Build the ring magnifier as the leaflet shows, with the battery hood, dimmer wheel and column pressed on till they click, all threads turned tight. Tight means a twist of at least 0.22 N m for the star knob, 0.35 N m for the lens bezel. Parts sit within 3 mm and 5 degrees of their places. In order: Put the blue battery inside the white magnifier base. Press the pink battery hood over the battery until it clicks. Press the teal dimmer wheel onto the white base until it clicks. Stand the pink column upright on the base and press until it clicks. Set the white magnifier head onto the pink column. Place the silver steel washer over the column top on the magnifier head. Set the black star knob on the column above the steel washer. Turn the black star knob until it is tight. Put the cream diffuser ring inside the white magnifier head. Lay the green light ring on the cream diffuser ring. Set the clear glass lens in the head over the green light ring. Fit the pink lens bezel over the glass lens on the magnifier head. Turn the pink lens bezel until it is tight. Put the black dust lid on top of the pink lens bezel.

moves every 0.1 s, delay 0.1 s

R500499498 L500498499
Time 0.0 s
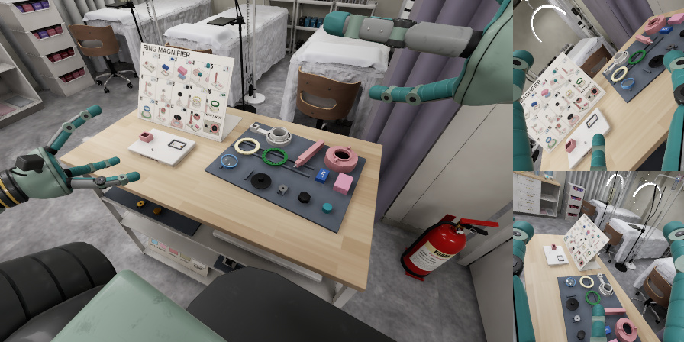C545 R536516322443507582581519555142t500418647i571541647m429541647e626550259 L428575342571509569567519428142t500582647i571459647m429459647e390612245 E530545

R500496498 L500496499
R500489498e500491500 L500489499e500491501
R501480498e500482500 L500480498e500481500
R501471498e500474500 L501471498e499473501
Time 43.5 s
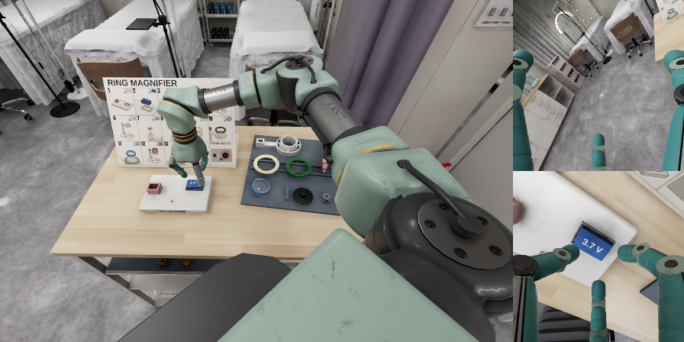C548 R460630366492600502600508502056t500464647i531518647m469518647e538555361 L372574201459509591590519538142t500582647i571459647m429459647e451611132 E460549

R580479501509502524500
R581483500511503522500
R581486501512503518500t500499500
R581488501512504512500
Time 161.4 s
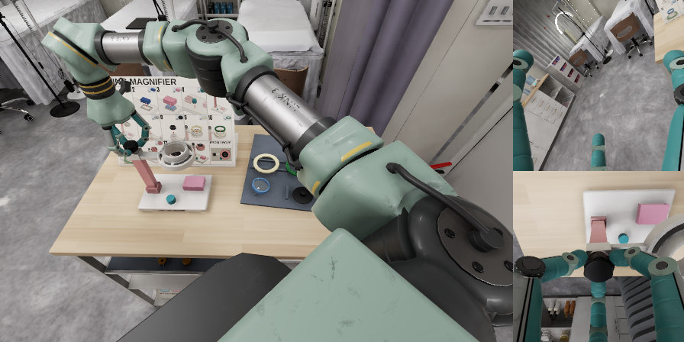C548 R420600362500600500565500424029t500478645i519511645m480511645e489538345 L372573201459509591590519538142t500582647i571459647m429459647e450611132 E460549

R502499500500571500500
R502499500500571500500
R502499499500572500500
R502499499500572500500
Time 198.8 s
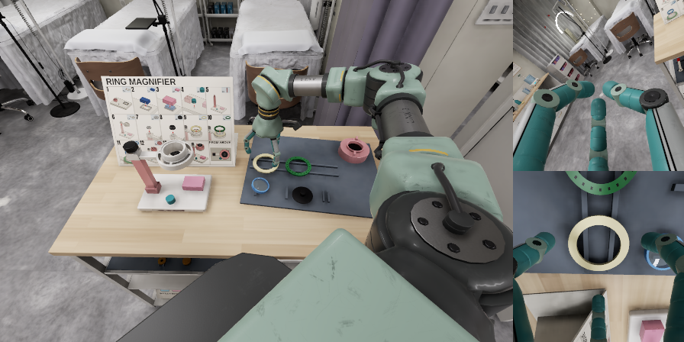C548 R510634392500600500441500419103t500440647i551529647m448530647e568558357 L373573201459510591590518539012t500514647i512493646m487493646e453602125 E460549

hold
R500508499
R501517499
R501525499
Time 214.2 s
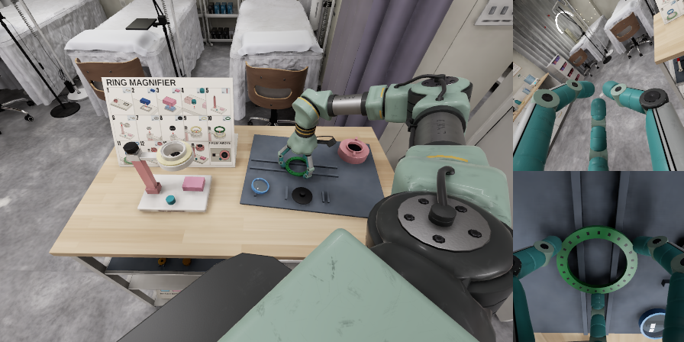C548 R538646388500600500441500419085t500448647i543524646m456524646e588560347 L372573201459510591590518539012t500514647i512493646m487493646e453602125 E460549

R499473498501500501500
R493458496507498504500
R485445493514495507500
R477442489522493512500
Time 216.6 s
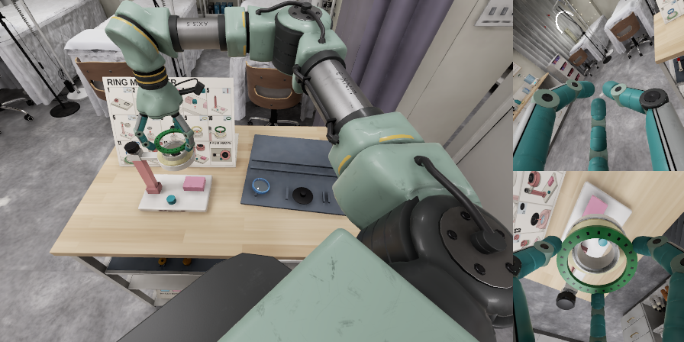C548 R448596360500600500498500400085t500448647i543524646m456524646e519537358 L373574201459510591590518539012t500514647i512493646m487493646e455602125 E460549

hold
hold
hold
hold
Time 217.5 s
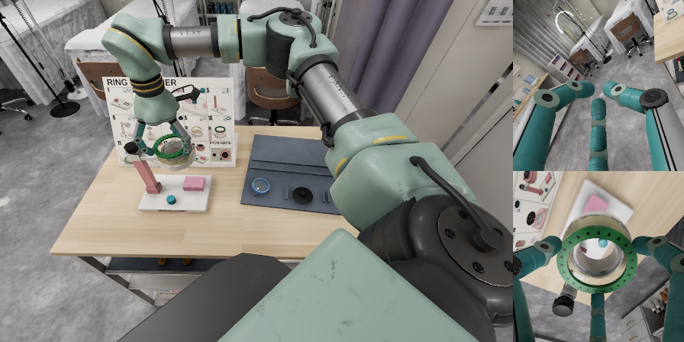C548 R447597361500600501498501400085t500448647i543524646m456524646e518538358 L373574201459510591590518539012t500514647i512493646m487493646e454602125 E460549

R502499500
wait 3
R502500500501500500500
R502501501
R502502501
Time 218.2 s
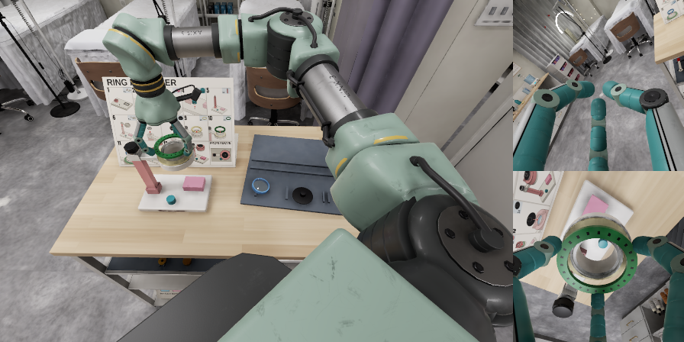C548 R447598361500600501498501400085t500448647i543524646m456524646e518538358 L373574201459510591590518539012t500514647i512493646m487493646e454602125 E460549

R502503500
R501504500
R501504500i488494499m512493499
R501504500
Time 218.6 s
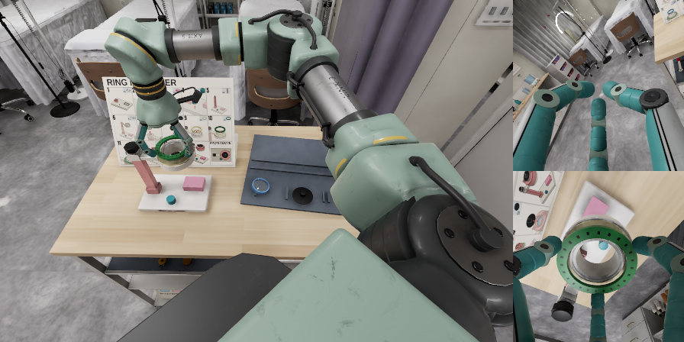C548 R447600361500600501498501400085t500448647i543524646m456524646e518539358 L373574201459510591590518539012t500514647i512493646m487493646e454602125 E460549

R501505500
R502505499
R502505500
R502505500
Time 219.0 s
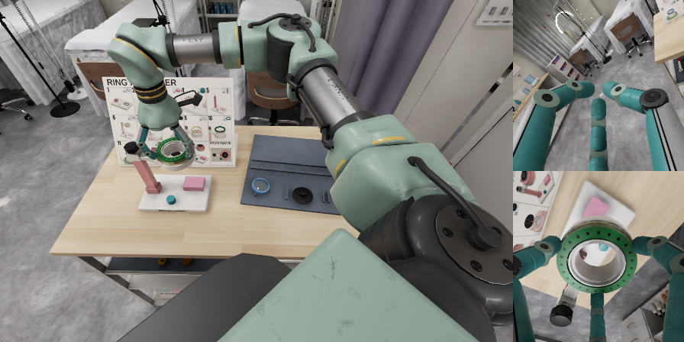C548 R448602361500600501498501400085t500447647i543524646m456523647e518540358 L373574201459510591590518539012t500514647i512493646m487493646e454602125 E460549

R501504500
hold
hold
hold
Rt500506500i492495499m509496499
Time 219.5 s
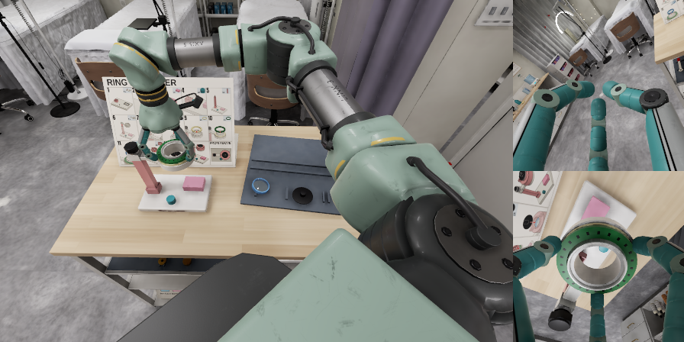C548 R447603361500600501498501400087t500447647i544524647m455524647e518541358 L373574201459510591590518539012t500514647i512493646m487493646e454602125 E460549

Rt500502500i497498500m503499500
Rt500499500i501500500m499500500
Rt500498500i502501500m498501500
Rt500497500i503502500m497501500
Rt500496500i503502500m497502500
Ri504504500m496503500
Rt500499500m497503500
hold
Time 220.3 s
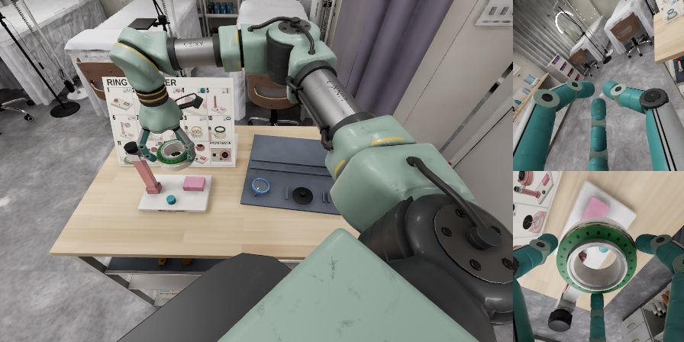C548 R447603361500600501498501400097t500442647i549528647m451527647e518541358 L373574201459510591590518539012t500514647i512493646m487493646e454602125 E460549

Rm500502500
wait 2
R502496499
R502492499
R502485499
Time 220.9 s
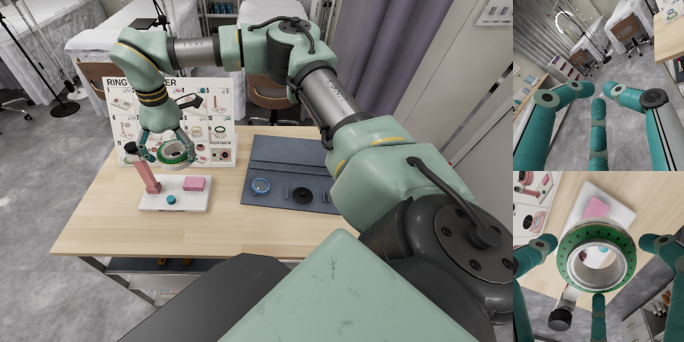C548 R448602361500600502498502400098t500443647i549528647m451529647e518541358 L373574201459510591590518539012t500514647i512493646m487493646e454602125 E460549

R503480500500500501500
R512475500502498507500
R523474501505497514500
R533482502509496523500
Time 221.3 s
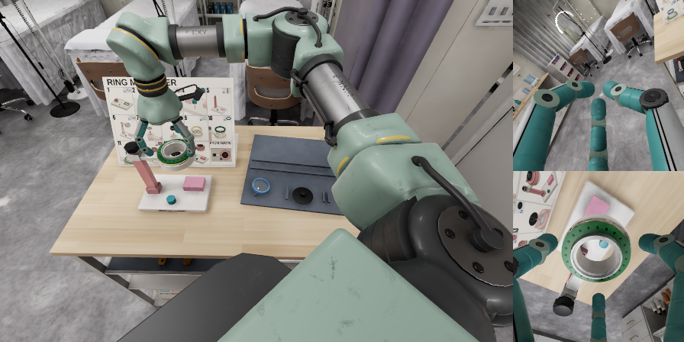C548 R452594361491599505500505400098t500443647i549528647m451529647e525538359 L373574201459510591590518539012t500514647i512493646m487493646e455602125 E460549

R539493503512495528500t500505500i496498500m504498500
R540503503514495531500t500512500i489494500m510494500
R541507502516495531500m510494500
R545512502518494528500t500509500i491495500m509494500e595531481
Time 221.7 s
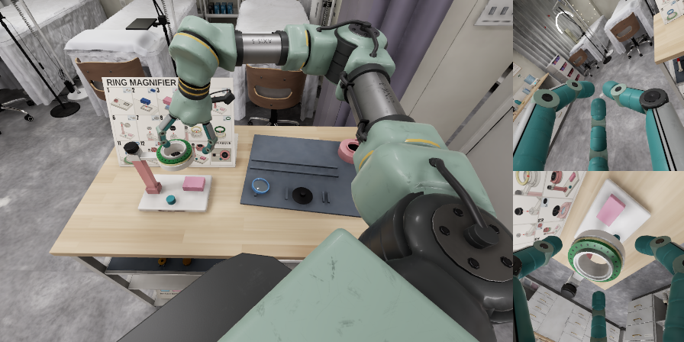C548 R463595363457588520501522403077t500454647i540523647m460523647e554547360 L373573201459510591590518539012t500514647i512493646m487493646e454602125 E460549

R552518502520493523500t500504500m504497500
R560525503518491513500t500501500i498499500m502499500
R564532503515490502500t500505499i493496499m507497499
R563537504509489492500t500502500i498498500m503499500
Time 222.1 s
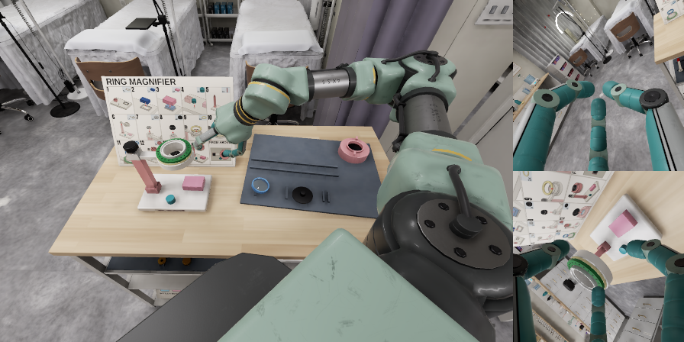C548 R482603365443576531507542409066t500458646i535520646m465520646e583554350 L372573201459510591590518539012t500514647i512493646m487493646e453602125 E460549

R556540505503490484500t500506499i493496499m507496499
R545537505495491478500t500499500i503501500m498501500
R534534505487491474500
R525531504482492473500
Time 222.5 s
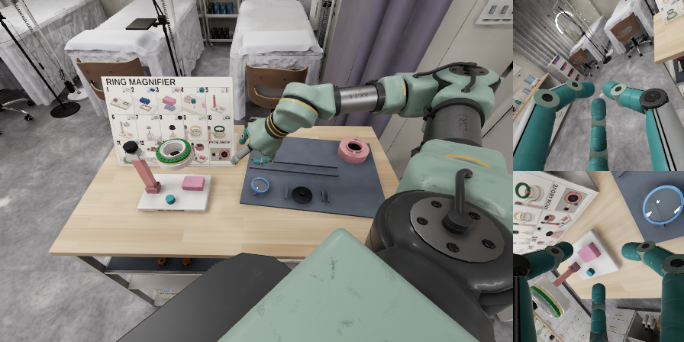C548 R496615366457587523524536410064t500459646i535520646m466520646e591554346 L372573201459510591590518539012t500514647i512493646m487493646e453602125 E460549

R520530503479492473500e467497520
R516531502480493476500
R513532502482493481500
R510531501488495487500
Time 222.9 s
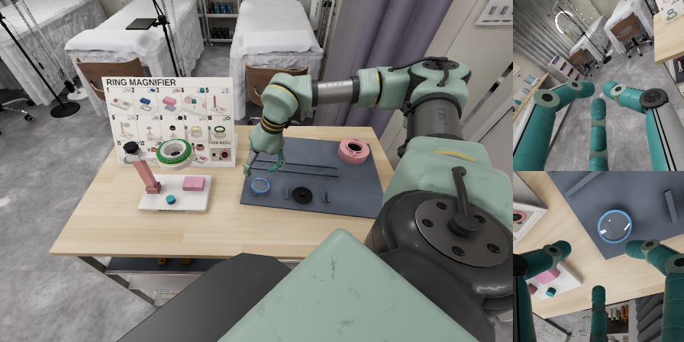C548 R504628367485599496539502408068t500458646i536520646m464521646e581555352 L373574201459510591590518539012t500514647i512493646m487493646e454602125 E460549

R506527500493497493500
R503517499
hold
hold
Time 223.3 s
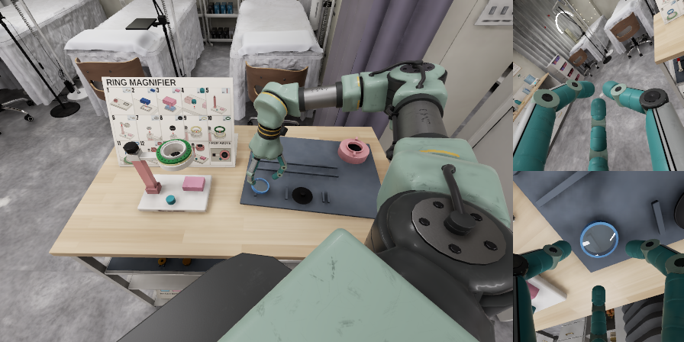C548 R505634367489599492540497409068t500458646i536520646m464521646e577557353 L373573201459510591590518539012t500514647i512493646m487493646e454602125 E460549

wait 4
R500498499
hold
hold
R500506499503500503500
R501514499507500507500
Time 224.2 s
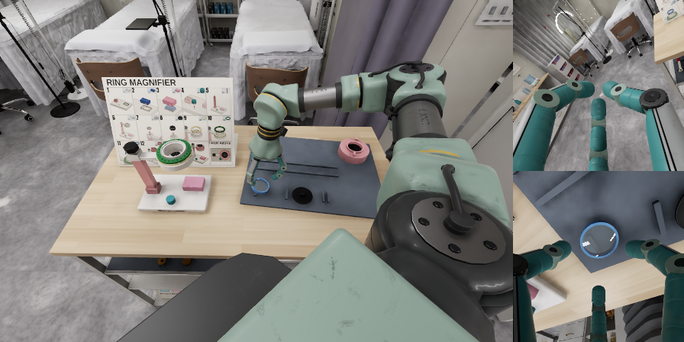C548 R505634367489599492540497408068t500458646i536520646m464521646e577557353 L373573201459510591590518539012t500514647i512493646m487493646e454602125 E460549

R502522499509501509500
R503525499508501509500
R502525498505501506500
R501523498
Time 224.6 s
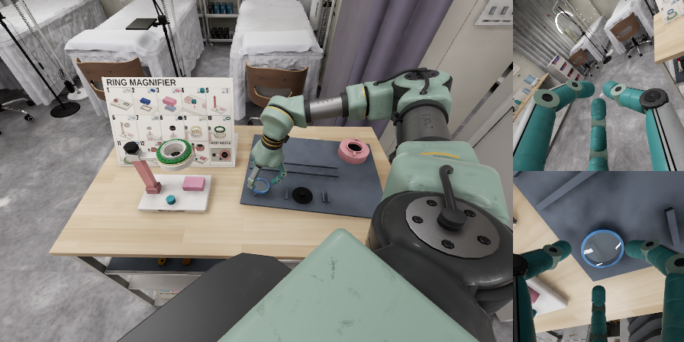C548 R505641367480598501539509409068t500458646i536520646m464521646e582561351 L373573201459510591590518539012t500514647i512493646m487493646e453602125 E460549

R501515499
hold
hold
Rt500504501i497499501m503498501
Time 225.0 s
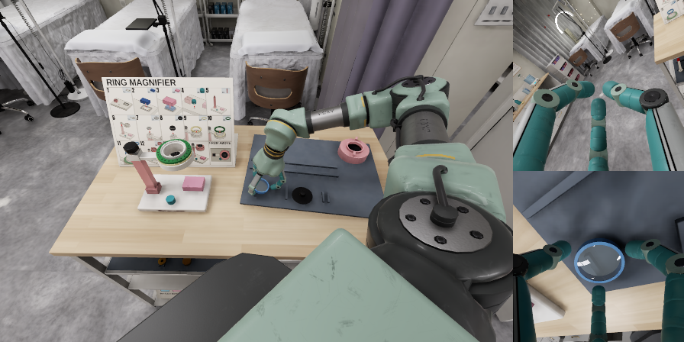C548 R505646367478598502539511408067t500458646i536520646m464521646e581563351 L372573201459510591590518539012t500514647i512493646m487493646e453602125 E460549

Rt500511501i490495501m509494501
Rt500503500i496498500m504498500
Rt500507498i491495498m509494497
Rt500508497i489494497m511494496
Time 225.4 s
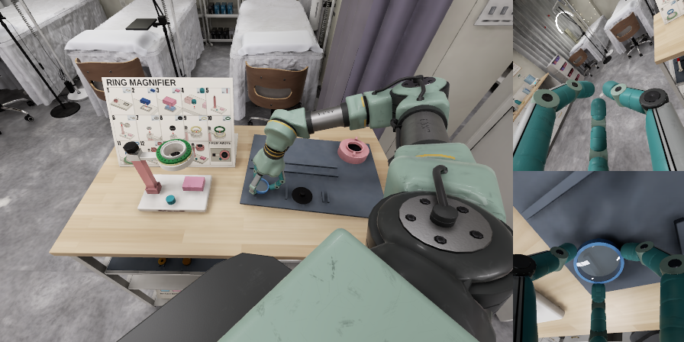C548 R505647367478598502539511408055t500464646i531518646m469518647e581563351 L372573201459510591590518539012t500514647i512493646m487493646e453602125 E460549

hold
hold
hold
R500495499
R500490499
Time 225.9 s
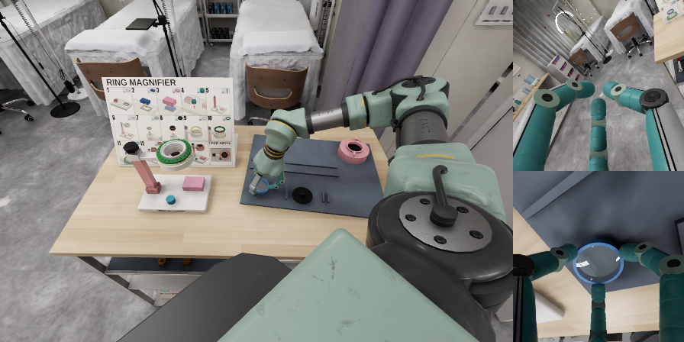C548 R505647367478598502539511408053t500465646i530517646m470517646e581563351 L372573201459510591590518539012t500514647i512493646m487493646e453602125 E460549

R500481500
R500473499501499502500
R497459498505497508500
R493448497509495516500
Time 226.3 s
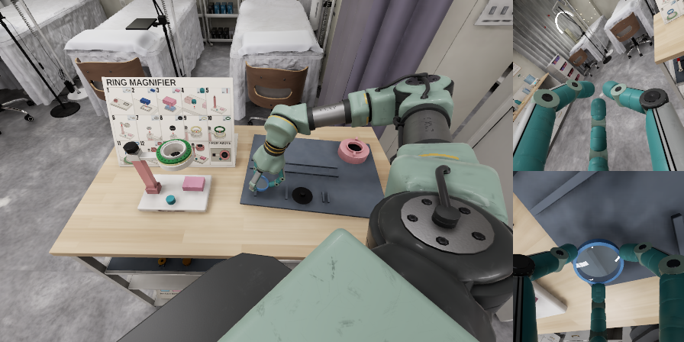C548 R505641367477597503539512409053t500465646i530517646m470517646e584560349 L373573201459510591590518539012t500514647i512493646m487493646e454602125 E460549

R489446497514494524500
R485451496516493529500
R480456496516492531500
R474455496515491530500
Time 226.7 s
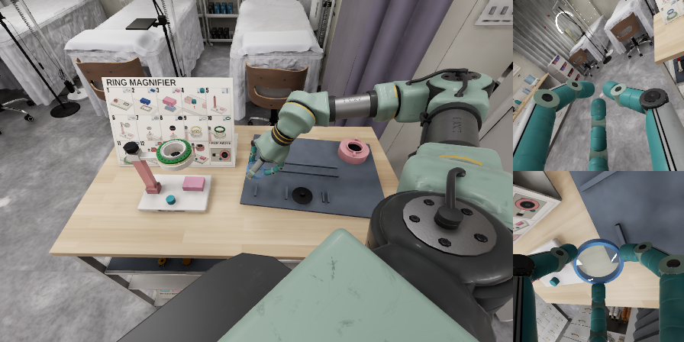C548 R500624366452586515539536415053t500466646i530517646m470517646e596556342 L373573201459510591590518539012t500514647i512493646m487493646e453602125 E460549

R462451495512488522500
R451447494510485511500e480495516
R440447494507483501500
R436451494505482494500
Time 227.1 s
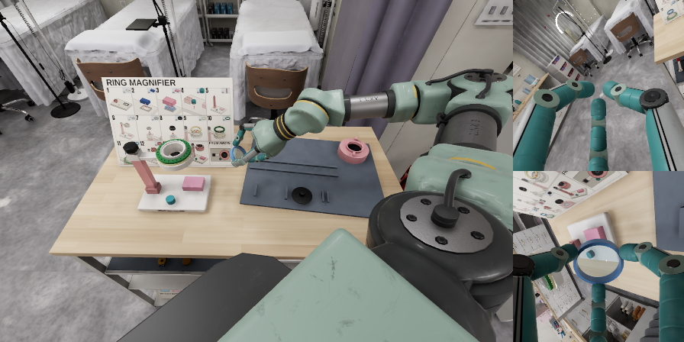C548 R486607365431570517540556427053t500466646i530517646m470517646e592555345 L372573201459510591590519539012t500514647i512493646m487493646e453602125 E460549

R441461495501484486500
R450470495499487478500
R457477495498490471500
R461482494498492467500
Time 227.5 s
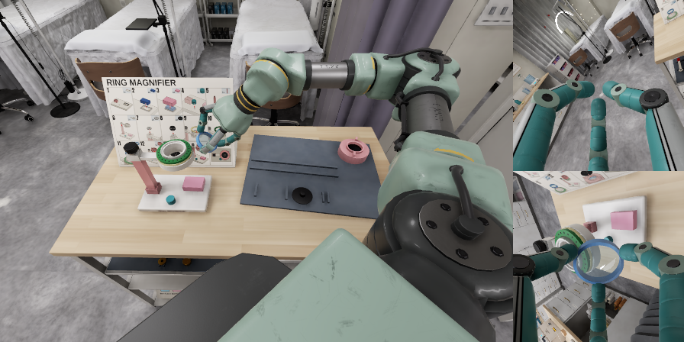C548 R466595364446584505564545438053t500466646i530517646m470517646e568548357 L372574201459510591590518539012t500514647i512493646m487493646e454602125 E460549

R462485494499493465500
R462488495499493465500
R462493495499494468500
R464499495500495473500
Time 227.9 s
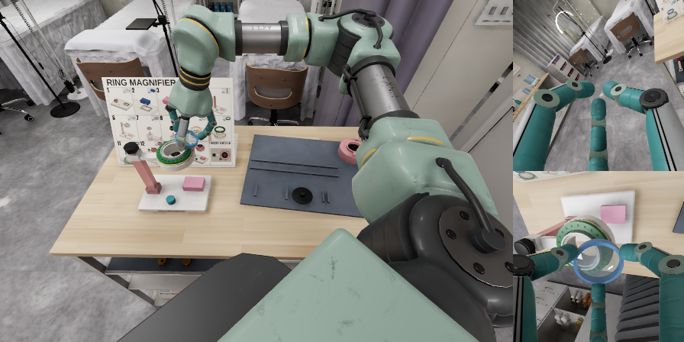C548 R454592362483599500581514444053t500466646i530517646m470517646e534534360 L373574201459510591590518539012t500514647i512493646m487493646e454602125 E460549

R474508496501496482500
R486515497501497490500
R496514499
hold
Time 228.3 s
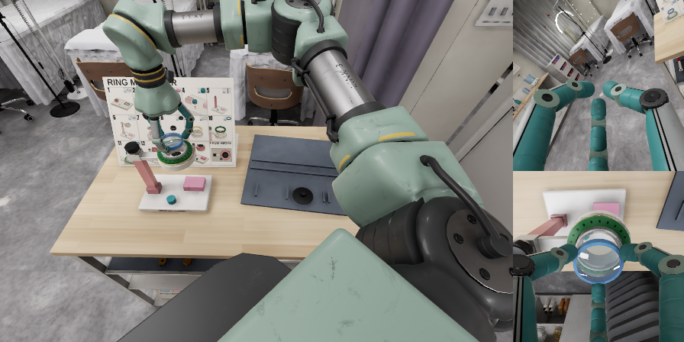C548 R447596361500600500585500447053t500466646i530517646m470517646e518532357 L373574201459510591590518539012t500514647i512493646m487493646e455602125 E460549

hold
hold
hold
hold
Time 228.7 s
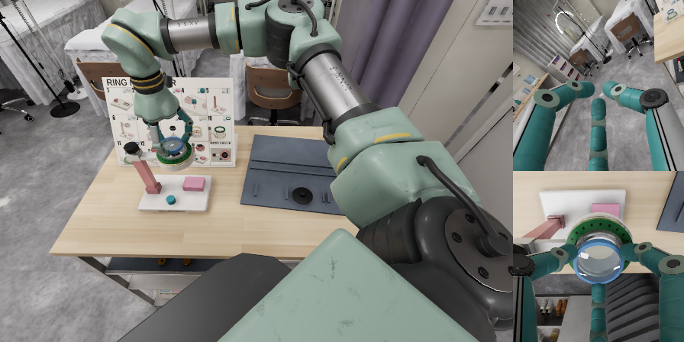C548 R447596361500600500585500447053t500466646i530517646m470517646e517532357 L373574201459510591590518539012t500514647i512493646m487493646e454602125 E460549

R502500500501500498500
R502501500501500497500
R502501500i489495497m510495498
R501501500
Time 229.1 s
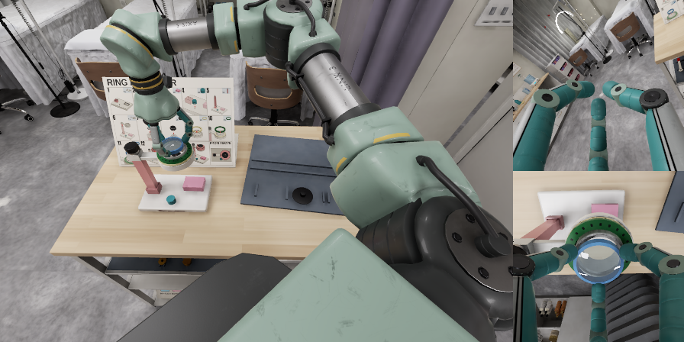C548 R447597361502600501585499447053t500466646i530517646m470517646e516532356 L373574201459510591590518539012t500514647i512493646m487493646e454602125 E460549

R501501500
R502503500
R502503500
R502504500
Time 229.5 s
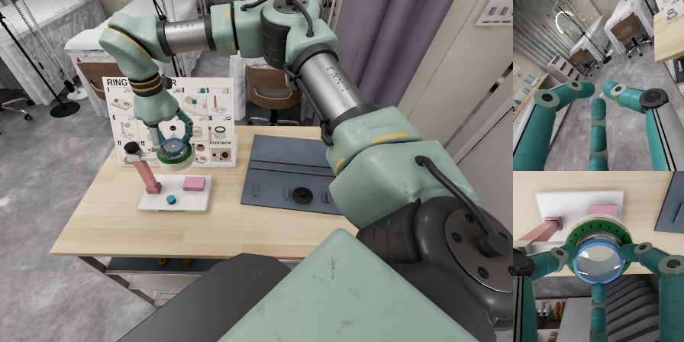C548 R447598361502600501585499447053t500466646i530517646m470517647e516533357 L373574201459510591590518539012t500514647i512493646m487493646e454602125 E460549

hold
hold
hold
hold
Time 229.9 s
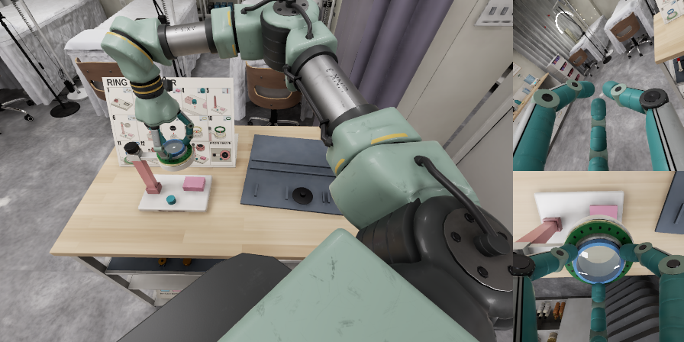C548 R447599361502600501585499447053t500466646i530518646m470517647e516533357 L373574201459510591590518539012t500514647i512493646m487493646e454602125 E460549

hold
R502499499
R503500500
hold
R502499500
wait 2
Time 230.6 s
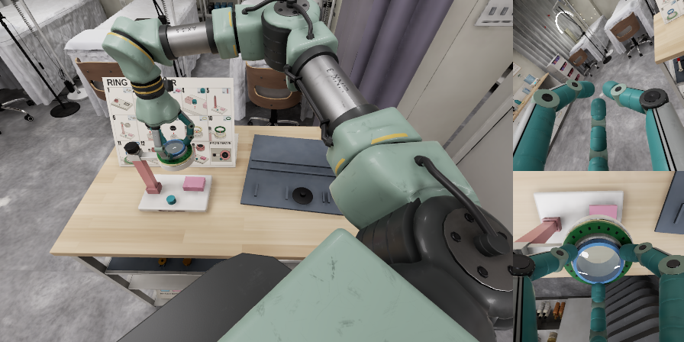C548 R447599361502600501585499447053t500466646i529518646m470517647e516533357 L373574201459510591590518539012t500514647i512493646m487493646e454602125 E460549

Rt500503500i495497499m505498499
Rt500500499i499500500m500499500
Rt500499500i501501500m499501500
Rt500497500i502502500m498502500
Rt500496500i503502500m497502500
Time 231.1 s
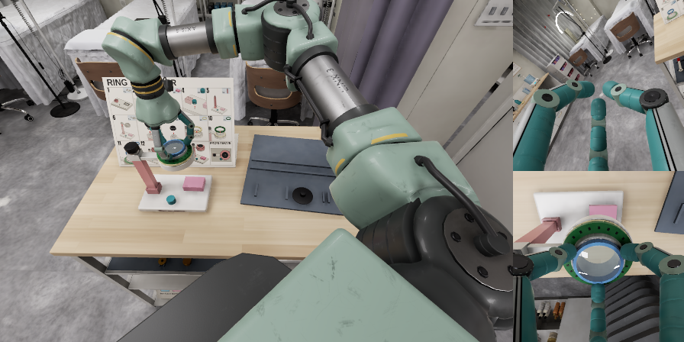C548 R447599361502600501585499447058t500463646i531519647m468518647e516533357 L373574201459510591590518539012t500514647i512493646m487493646e454602125 E460549

Ri503502500m497502500
Ri503501500m497502500
Rt500499500
Ri502500500
Rt500499501
